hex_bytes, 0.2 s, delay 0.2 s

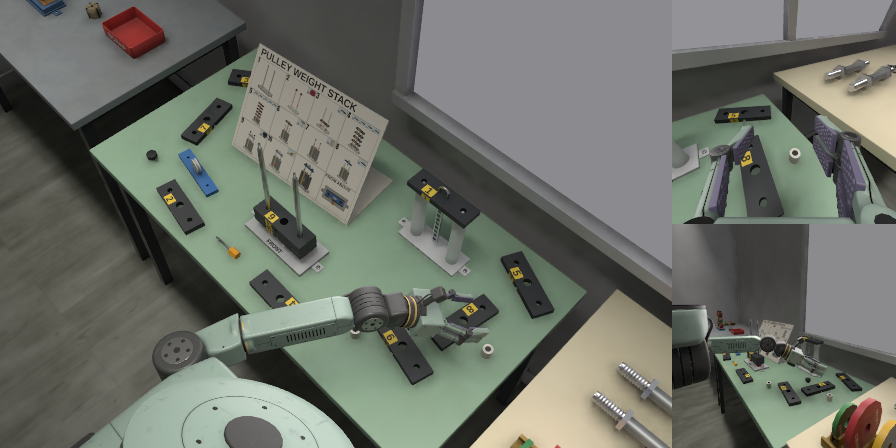R 268 1266 644, 89 43 15, 17 -1 -99, 75. Base. Camera 1418, -1 82 57, 100 1 0

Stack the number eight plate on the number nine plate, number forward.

6CE7298C09A281473960C800800800
